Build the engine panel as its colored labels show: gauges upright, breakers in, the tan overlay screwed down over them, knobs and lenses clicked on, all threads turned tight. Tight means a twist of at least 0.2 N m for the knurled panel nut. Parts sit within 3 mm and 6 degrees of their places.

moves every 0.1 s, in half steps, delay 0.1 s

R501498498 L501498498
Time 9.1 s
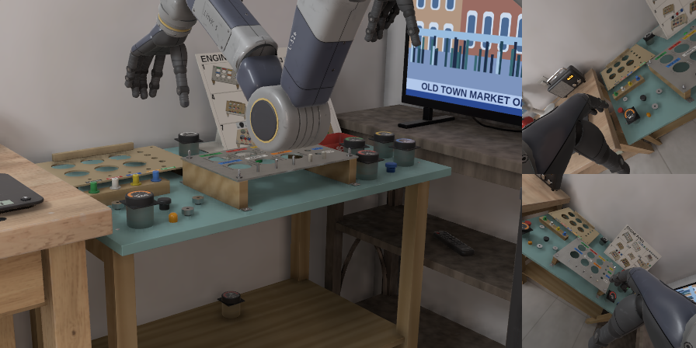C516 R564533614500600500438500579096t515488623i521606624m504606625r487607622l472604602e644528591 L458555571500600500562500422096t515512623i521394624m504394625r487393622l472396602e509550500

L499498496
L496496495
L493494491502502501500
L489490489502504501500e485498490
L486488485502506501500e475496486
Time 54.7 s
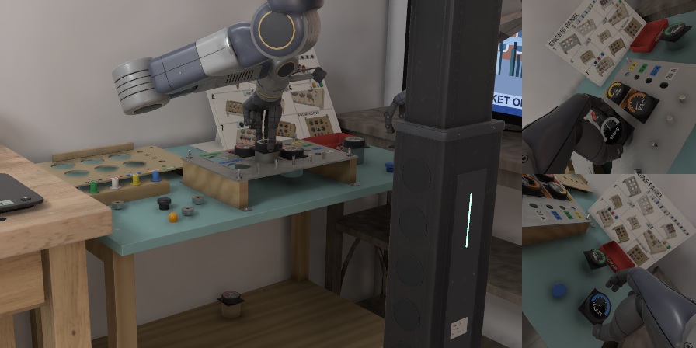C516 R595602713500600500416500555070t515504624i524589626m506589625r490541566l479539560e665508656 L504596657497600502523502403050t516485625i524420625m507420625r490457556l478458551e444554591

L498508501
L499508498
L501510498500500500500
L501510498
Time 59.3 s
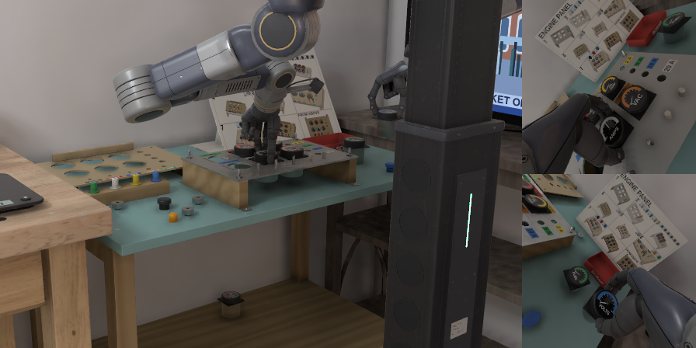C516 R582590724500600500418500557050t515515624i524580626m506580625r490543556l478542550e660506667 L503603658499600499523499403062t515492625i523415625m506415625r490460566l479461559e444558588

R425476492e475508546
R439484488500502500500e476514542 L499500498
R458490491
R479494493 Lm499499499
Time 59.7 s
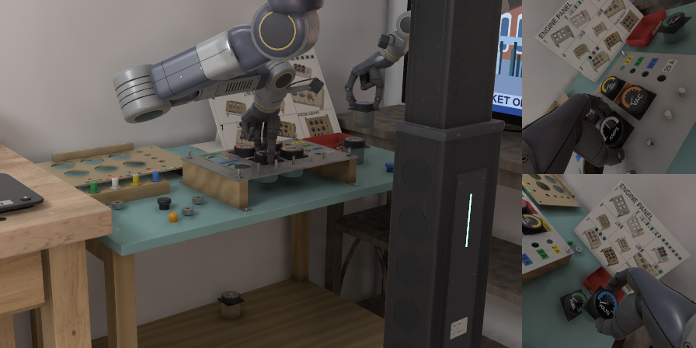C516 R567585723500600500418500558050t515515624i524580626m506580625r490543556l478542550e655508676 L503603658499600499523499403062t515492625i523415625m506415625r490460566l479461559e444558588

R493496496
hold
hold
Re504506499 Lm500498501
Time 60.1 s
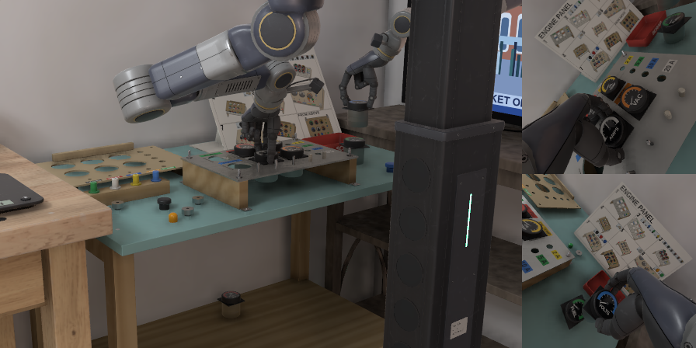C516 R564584722500600500419500558050t515515624i524580626m506580625r490543556l478542550e653507678 L503603658499600499523499403062t515492625i523415625m506415624r490460566l479461559e444558588

Re510538499
Re516568498
Re513576496
Re511580495
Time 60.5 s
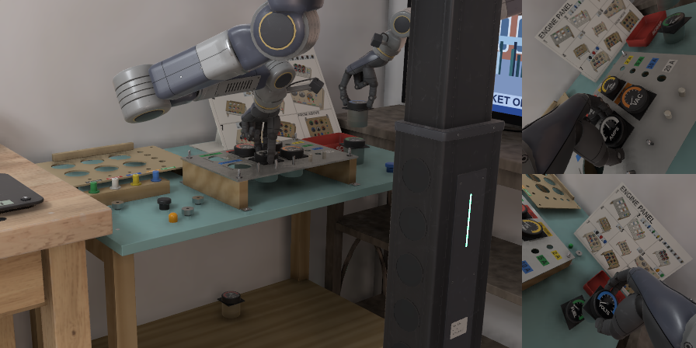C516 R564584722500600500419500558050t515515624i524580626m506580625r490543556l478542550e656515677 L503603658499600499523499403063t515492625i523415625m506415625r490460566l479461559e444557588

Re505582495
Re500580494
Re494580493
R499496498502500499500e488580493
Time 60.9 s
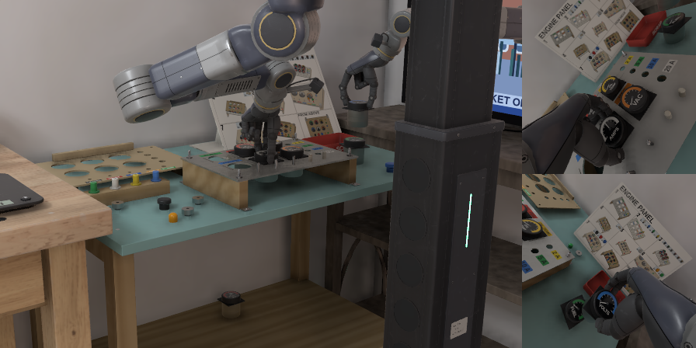C516 R564584722500600499419500558050t515515624i524580626m506580625r490543556l478542550e657533676 L503603658499600499523499403063t515492625i523415625m506415625r490460566l479461559e444558588

Re485578492
Re478576494
hold
hold
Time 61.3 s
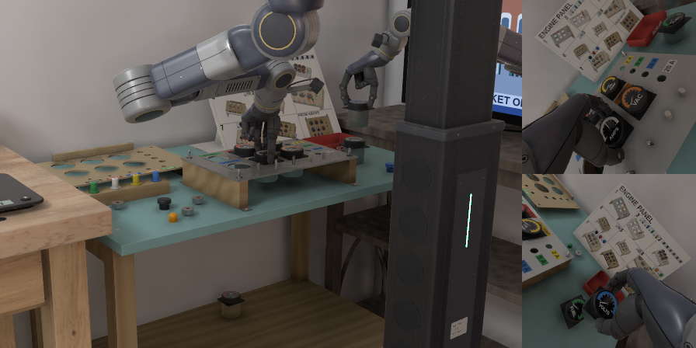C516 R564584722500600500419500558050t515515624i524580626m506580625r490543556l478542550e654551674 L503603658499600499523499403063t515492625i523415625m506415625r490460566l479461559e444558588

hold
hold
R487498483 L499484498
R470496465501502502500 L497470497e494482508
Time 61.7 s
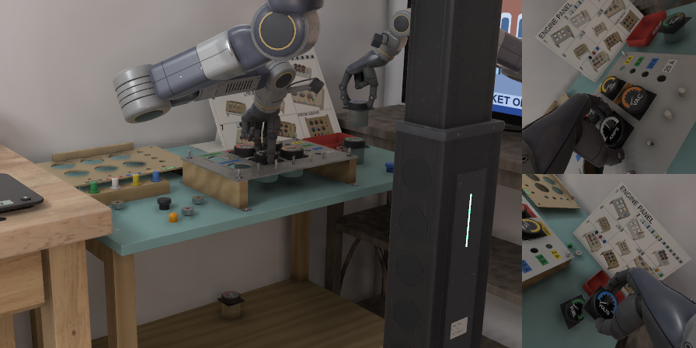C516 R564584723500600500419500558050t515515624i524580626m506580625r490543556l478542550e653552674 L503603658499600499523499403063t515492625i523415625m506415625r490460566l479461559e444558588

R452494447502502501500 L489460489
R440492433 L476456480m500501500
R434490425502502501500 L453456465
R428492420503502503500 L435460452
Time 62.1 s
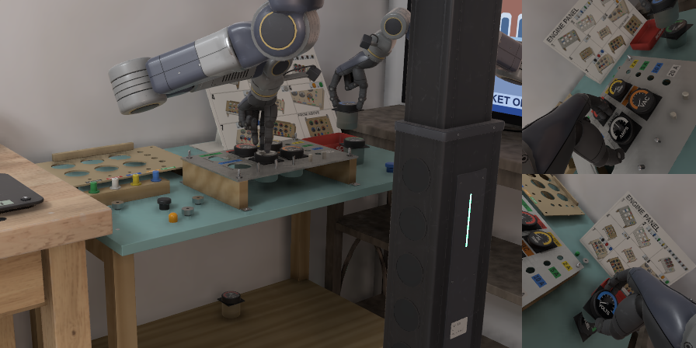C516 R554584712499600501419499559050t515515624i524580626m506580625r490543556l478542550e649553678 L501595656499600499523499403063t515492625i523415625m506414625r490460566l479461559e442553586

R426492419505502505500 L426466443e483464378
R426490419505502505500 L423472440e495464362
R428492418503504503500 L421476441501500498500e517464358
R428494420503504503500 L421478441e532464360
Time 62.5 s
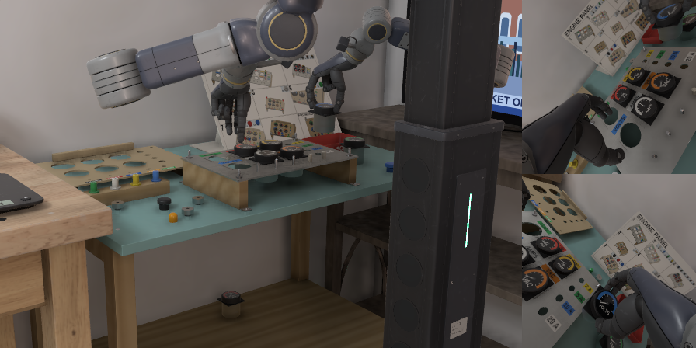C516 R538582695496600505420494560050t515515624i524580626m506580625r490543556l478542550e635556690 L485588644499600499523499403063t515492625i523415625m506414625r490460566l479461559e439546561

R428492420505502503500 L421478441
R428492420505502503500 L420476441
R428492420504504505500e344500522 L420476441
R428494420504504505500e345494503 L421478441
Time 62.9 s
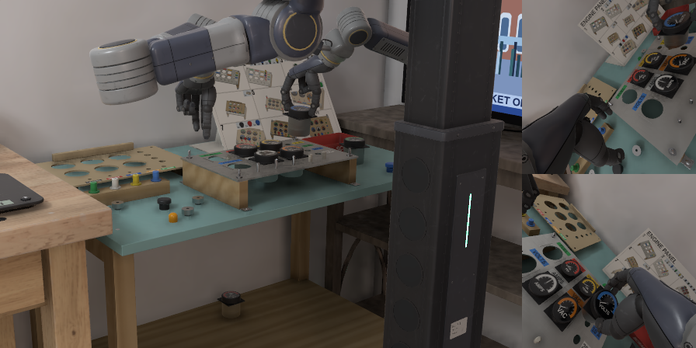C516 R522581678494600508422491562050t515515624i524580626m506580625r490543556l478542550e605558702 L467583632500600500523500403063t515492625i523415625m506414625r490460566l479461559e448539532

R428492418505502503500e347496486 L422480443
R428494418505502503500e355494469 L424482442
R430500420503502503500e372492458 L432490448
R433504423503500503500e391494449 L442500456
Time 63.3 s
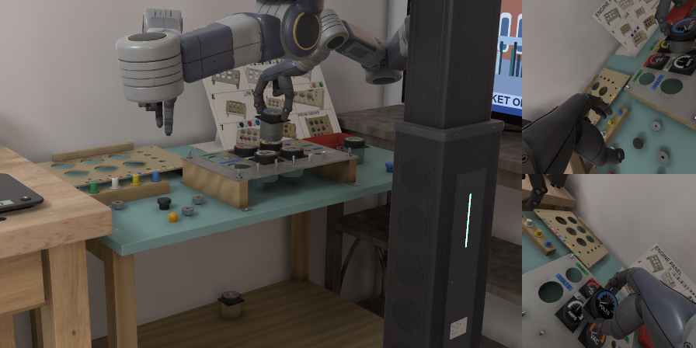C516 R505580660492599512424486564050t515515624i524580626m506580625r490543556l478542550e571556699 L449578619500600500524500403063t515492625i523415625m506414625r490460566l479461559e461535516

R442520433503500503500e418502450 L463512471500500500500
R454534446503500503500e447508457 L481518484
R475540468e476514473 L494514493
R492536488501500502500e497514490
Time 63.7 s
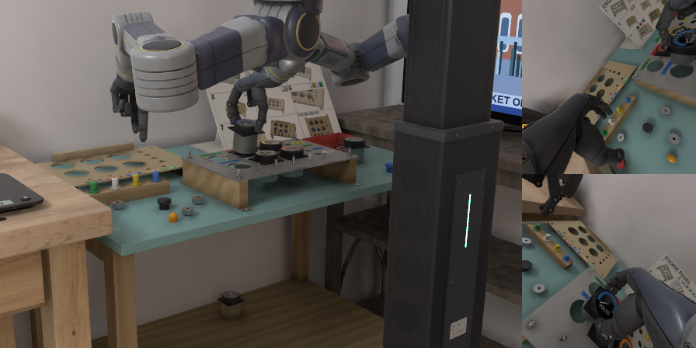C516 R491584646490599514425484564050t515515624i524580626m506580625r490543556l478542550e552557689 L439580612500600500523500403063t515492625i523415625m506414625r490460566l479461559e466537512

R501520498
hold
hold
hold
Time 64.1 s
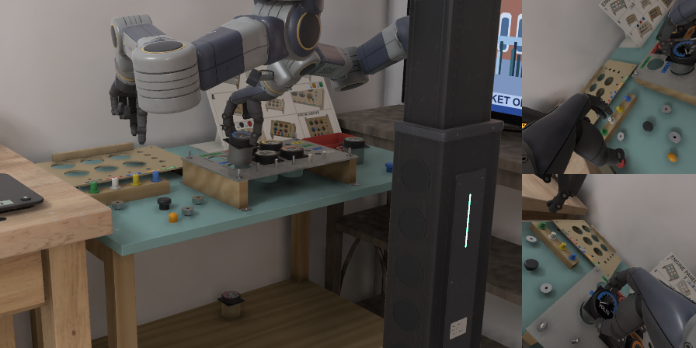C516 R490589644490598514425483564050t515515624i524580626m506580625r490543556l478542550e552559687 L439581612500600500524500403063t515492625i523415625m506414625r490460566l479461559e466538512

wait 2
R504498501 L507498502
hold
R504498501
hold
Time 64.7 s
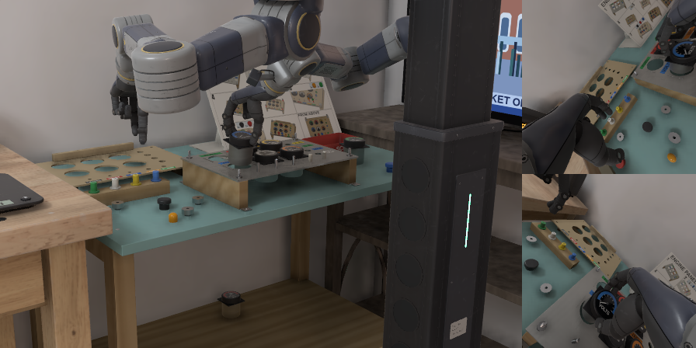C516 R490589644490598514425483564050t515515624i524580626m506580625r490543556l478542550e552559687 L440581612500600500524500403063t515492625i523415625m506414625r490460566l479461559e466538512

hold
hold
R503496497501502504500
R505496496502502506500
R504500499
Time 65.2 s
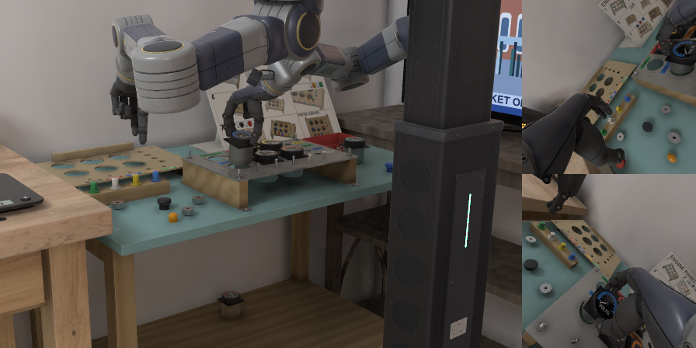C516 R490589644489598515426482565050t515515624i524580626m506580625r490543556l478542550e552559687 L440581612500600500524500403063t515492625i523415625m506414625r490460566l479461559e466538512

R502506501
R502510501
R502510499
R502508499
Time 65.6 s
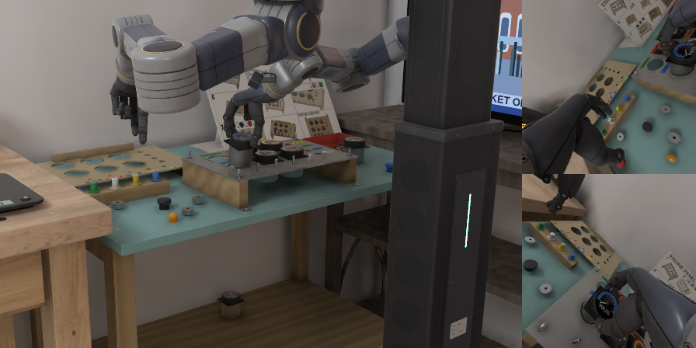C516 R490590644488598515426481565050t515515624i524580626m506580625r490543556l478542550e553559687 L440581612500600500524500403063t515492625i523415625m506414625r490460566l479461559e466538512

R501508502498500499500
R499508504495500497500
R499506504493500496500
R499506504492500494500
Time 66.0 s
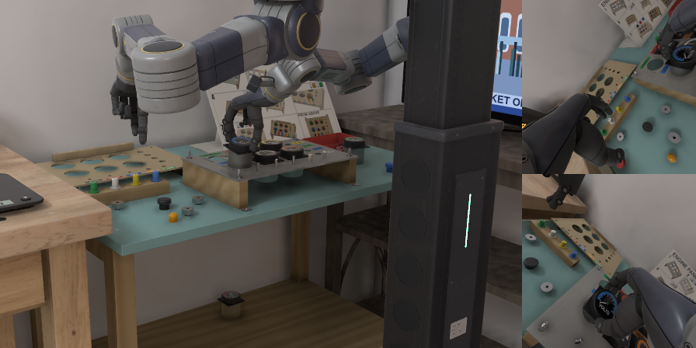C516 R490593645489598513426483565050t515515624i524580626m506580625r490543556l478542550e554561688 L440581612500600500524500403063t515492625i523415625m506414625r490460566l479461559e466538512

R498508507492500492500
R498508507492500494500
R499508504493500496500
R499508504493500496500
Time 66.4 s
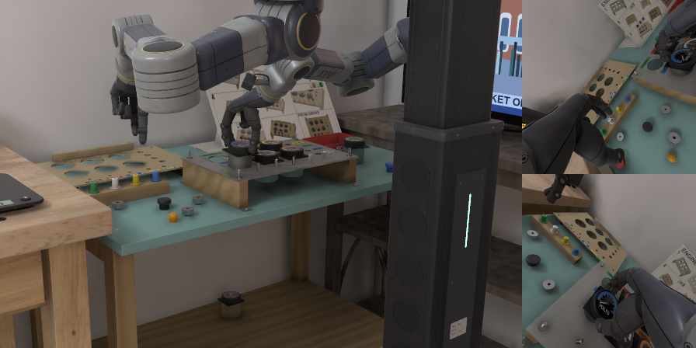C516 R489595646494600507425491566050t515515624i524579626m506579625r490543556l478542550e556562688 L440581612500600500524500403063t515492625i523415625m506414625r490460566l479461559e466538512

R499508504493500496500e505498505
R501508502495500497500
R502508501
R502510499 L504498499
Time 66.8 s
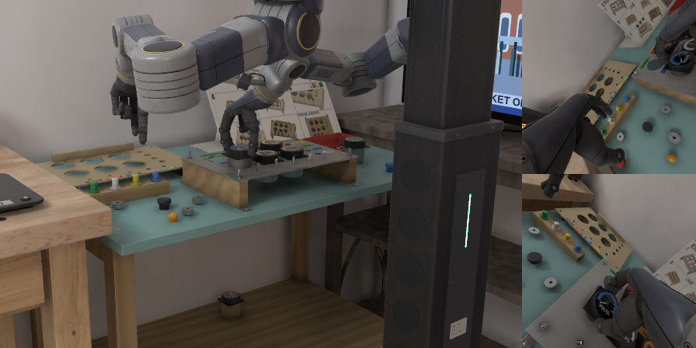C516 R489597646497600502425497566050t515515624i524579626m506580625r490543556l478542550e557562689 L440581612500600500524500403063t515492625i523415625m506414625r490460566l479461559e466538512

R502510499500500500500
R504510499
R504508499
R502508499t502515498
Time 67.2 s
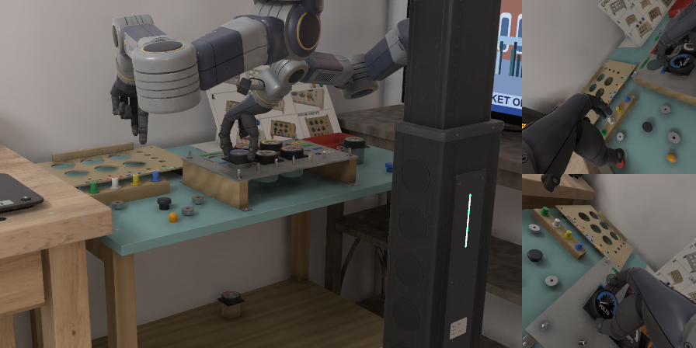C516 R489600646498600502425497566050t515515624i524579626m506580625r490543556l478542550e558563689 L440581612500600500524500403063t515492625i523415625m506414625r490460566l479461559e466538512

R502510499
R502510499
R502506499
hold
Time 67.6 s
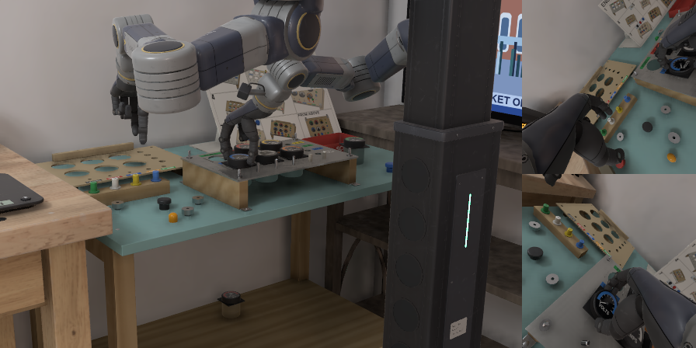C516 R489602646498600502425497566050t516515624i524579626m506579625r490543556l478542550e559564688 L440581612500600500524500403063t515492625i523415625m506414625r490460566l479461559e466538512

L502498499
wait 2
R504500499t501508499i500496499m500496499 L487508506t500493500i500507500m500508500
Rt500501500i500499500m500499500 L470522512500502500500t500489500i500512500m500512500
Rt500499500i500501500m500501500 L454536521500506500500t500489500i500512500m500512500
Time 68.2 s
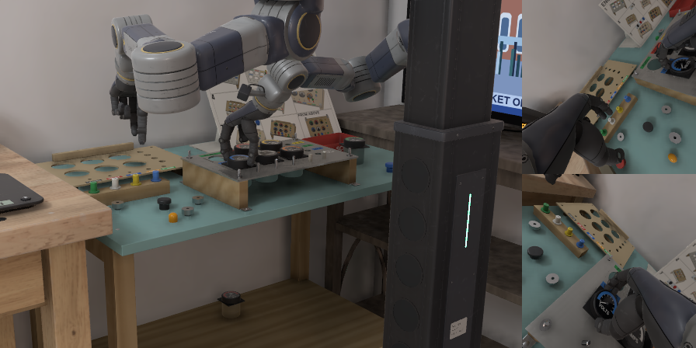C516 R489603646498600502425497566050t516515624i524580626m506580625r490543556l478542550e559565688 L438582612500600500524500403060t515491625i523416625m506416625r490460566l479461559e465538513

R502498501t500497500i500503500m500503500 L439544527501508502500t500490500i500511500m500511500
R502484501t500496500i500504500m500504500 L431550529501510502500t500491500i500505500m500505500e462526544
R504470501t500499500i500501500m500501500 L429554530500510500500t500497500i500504500m500504500e461522548
R512464507t500493500i500507500m500507500r500499502l500499502 L435552528501508502500i500501500m500501500
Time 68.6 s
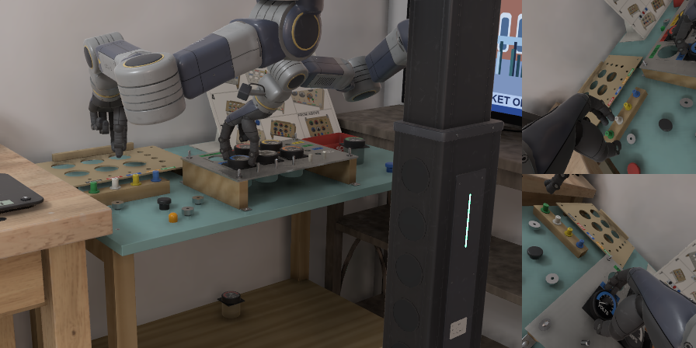C516 R489601647498600502425497566056t516512624i524583626m506583626r490543556l478542550e559564689 L425592618500600500518500402032t515478625i523430626m506430625r490460566l479461559e458544521

R524464520500498500500t499493500r500499504l500499503 L446546523501508502500t500496499i500504499m500504499
R544470540l501498506e544488533 L464536514t500497500i500501500m500501500
R561480556499498498500r500499506l501499503e572492542 L481526507501502502500t500495499i500502499m500502499
R571490563499496498500e597498542 L495512504t501500500i500499500m500499500
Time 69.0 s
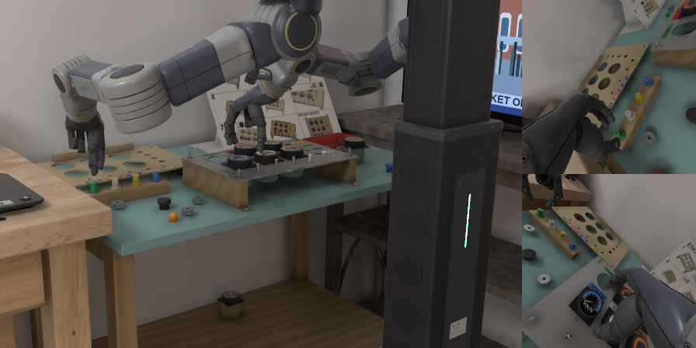C516 R492595650498600502425497566068t516506624i524589626m506589626r490542559l478541553e563562693 L413602623501600500512500401027t515475624i523433625m506433625r490460566l479461559e452549530

R574498567500496500500r500499505l500500502e611500536 L501502502t500501500
R574502567500496500500r500499503e621496527 L502498499
R572502567499496498500r500500502e627494517
R573502569499496498500r500500501l500500502e632488503
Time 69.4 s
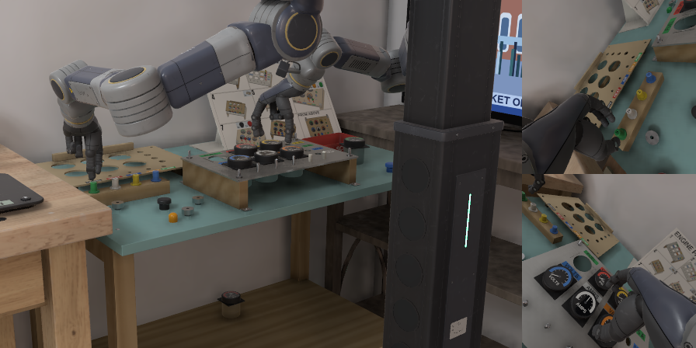C516 R509593666498600501423498563071t515504624i524589626m506589626r490540565l478540557e588561701 L411604624500600500512500401026t515474624i523433625m506432625r490460566l479461559e452550532

R575502569499496498500e635482492
R575502571500496500500e637474479
R575502571500496500500
R575502569499496498500l501499501
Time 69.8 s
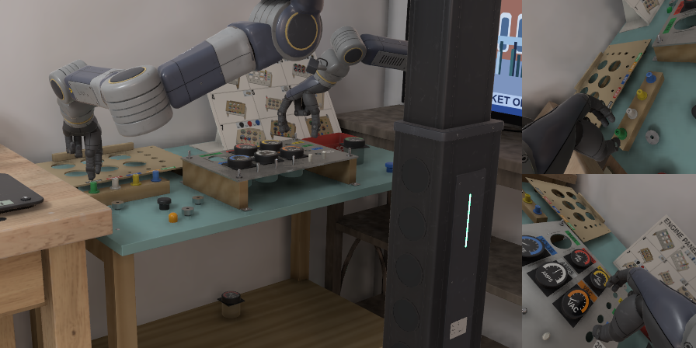C516 R525594682499600501420498560071t515504624i524590626m506589626r490540566l478540559e618557699 L411604624500600500512500401027t515474624i523433625m506432625r490460566l479461559e452550531

R573502569499496498500
R573502571500496500500e595460445
R573502571500496500500e582458444
R575504569e566460447
